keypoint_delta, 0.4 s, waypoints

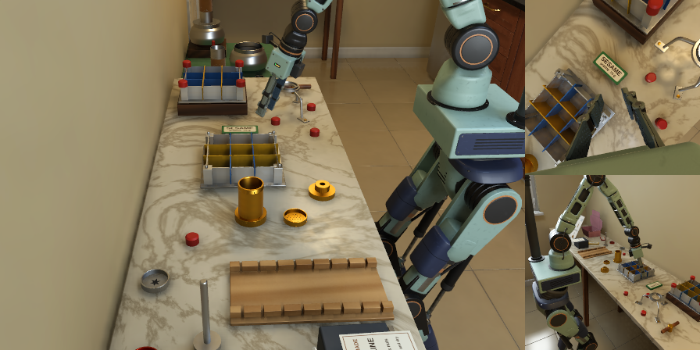R 21 590 1324, -31 94 17, 49 0 87, 43. Base. Camera 704, 1 53 85, 100 -1 0

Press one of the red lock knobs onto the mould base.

R521511579496501528533500515 B500500500
